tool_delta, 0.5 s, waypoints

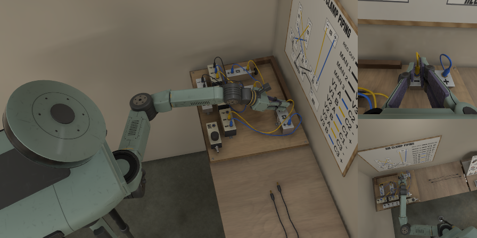R 287 1223 957, 86 50 11, 14 -3 -99, 11. Base. Camera 1326, -10 80 60, 99 12 0

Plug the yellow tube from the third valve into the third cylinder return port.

R484499509500502500489 B500500500
